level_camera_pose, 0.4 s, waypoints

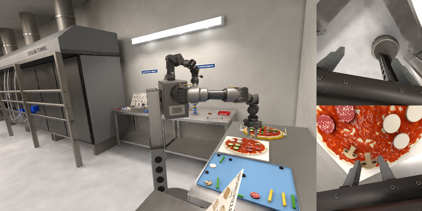R 697 542 1205, 0 100 0, -62 0 79, 40. L 387 213 1764, 0 100 0, 10 0 -100, 110. Base. Camera 624, -2 20 98, 100 8 0
R674635551500600500438500579040 L597553691500600500510500400110 B500500500

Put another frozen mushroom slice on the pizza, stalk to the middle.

R675638555500600499448501586039
